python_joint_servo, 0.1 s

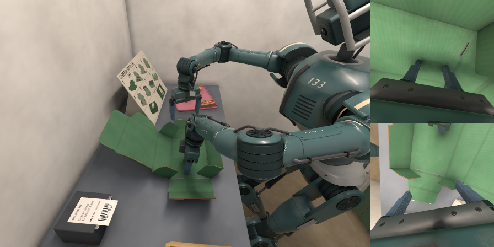R joints 90 34 -87 93 -90 92 -59, 492 -141 141, 1 1 -100, 88 47 2, 110. L joints 91 17 -113 91 80 -65 79, 487 42 16, 19 0 -98, -1 100 0, 55. Torso joints 338. Base. Camera 505 595 615, -2 -81 -58, -100 1 2
right.servo_j([1.566, 0.602, -1.518, 1.622, -1.576, 1.607, -1.037])
right.gripper.move(0.110)
left.servo_j([1.596, 0.300, -1.965, 1.593, 1.393, -1.139, 1.372])
left.gripper.move(0.055)
torso.move(0.338)
base.move(0.000, 0.000, 0.000)

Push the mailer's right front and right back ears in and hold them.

right.servo_j([1.562, 0.522, -1.525, 1.443, -1.528, 1.666, -0.888])
left.servo_j([1.578, 0.299, -1.974, 1.581, 1.385, -1.121, 1.369])
